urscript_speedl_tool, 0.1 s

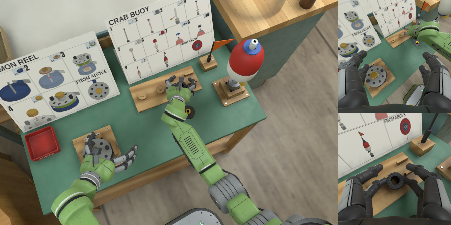R 49 1112 510, 13 60 79, 99 0 -16, 50, tips 18 -33 146, 18 33 147, -18 27 147, -18 -26 146. L -177 896 195, 22 64 74, 96 0 -28, 124, tips 19 70 147, 18 -70 146, -18 -70 147, -18 70 147. Camera 1157, 0 95 32, 100 0 0

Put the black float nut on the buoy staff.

speedl(in_tool([0.008, 0.006, -0.007, 0.00, 0.00, 0.00]), a=5) # right
rq_move(153) # right
set_thumb([0.000, 0.000, 0.000]) # right
set_index([0.000, 0.000, 0.000]) # right
set_middle([0.000, 0.000, 0.000]) # right
set_ring([0.000, 0.000, 0.000]) # right
speedl(in_tool([0.011, 0.004, -0.009, 0.00, 0.00, 0.00]), a=5) # left
rq_move(4) # left
set_thumb([0.000, 0.000, 0.000]) # left
set_index([0.000, 0.000, 0.000]) # left
set_middle([0.000, 0.000, 0.000]) # left
set_ring([0.000, 0.000, 0.000]) # left
